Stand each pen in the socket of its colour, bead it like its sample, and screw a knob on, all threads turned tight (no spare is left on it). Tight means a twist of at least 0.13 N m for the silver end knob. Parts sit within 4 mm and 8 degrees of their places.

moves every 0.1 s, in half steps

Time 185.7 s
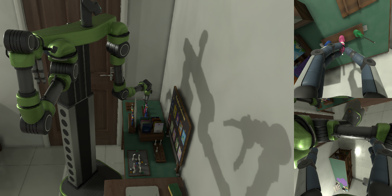C534 R399623478502590543507543410126t500425646i512574647m488574647e399666437 L527823712497600501535500594005t500512646i512490647m488489646e470749630

Lt500499500m500501500
Lt500499500i500501500m500501500
Lt500502500i500498500m500498500
Lt500503500i500497500m500497500
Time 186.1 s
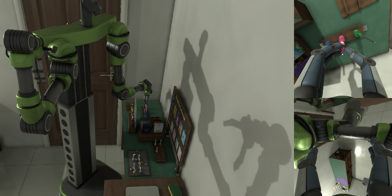C534 R399623478502590543507543410126t500425646i512574647m488574647e399666437 L527823712497600501535500594007t500513646i512489647m488489646e470749629

Li500497500m500496500
Li500497500m500498500
Lm500499500
hold
L504492500
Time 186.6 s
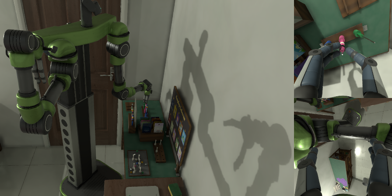C534 R399623478502590543507543410126t500425646i512574647m488574647e399666437 L527823712497600501535500594012t500516646i512486647m488486647e470749629

L514478497
L529464478496496500500
L550454445491488501500
L548446408484474497500
